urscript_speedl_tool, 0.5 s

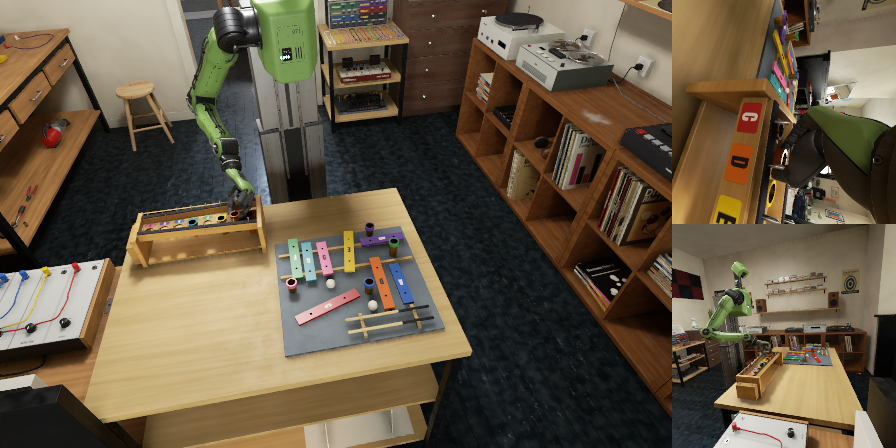R -355 858 999, -34 66 -67, 89 0 -45, 15, tips 16 26 124, 15 66 126, 6 45 63, -10 43 55. Base. Camera 981, -2 68 74, 100 3 0

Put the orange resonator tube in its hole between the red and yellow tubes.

speedl(in_tool([0.000, 0.000, 0.000, 0.00, 0.00, 0.00]), a=5)
rq_move(181)
set_thumb([-0.001, -0.042, 0.008])
set_index([-0.004, 0.043, 0.008])
set_middle([0.000, -0.002, 0.009])
set_ring([0.000, -0.003, 0.009])
set_base([0.000, 0.000, 0.000])
